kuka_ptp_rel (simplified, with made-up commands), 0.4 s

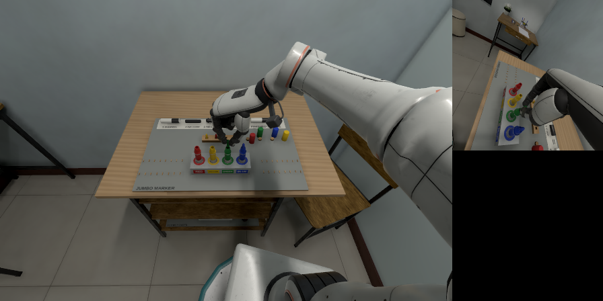R joints -20 -10 117 22 70 -101, 416 277 980, 1 5 -100, 12 99 5, 0, tips 22 53 176, 24 77 178, 9 63 92, -14 60 83, -31 58 75. Torso joints 374. Camera 14 176 1435, 61 16 -77, 26 -97 0

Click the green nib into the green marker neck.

PTP_REL {A1 0.00, A2 0.44, A3 1.40, A4 1.29, A5 -1.66, A6 -0.89}
SET_thumb({thumb_x 1.0, thumb_y 0.5, thumb_z 0.7})
SET_middle({middle_x 0.0, middle_y -0.1, middle_z -1.1})
SET_ring({ring_x 0.0, ring_y 0.0, ring_z -1.0})
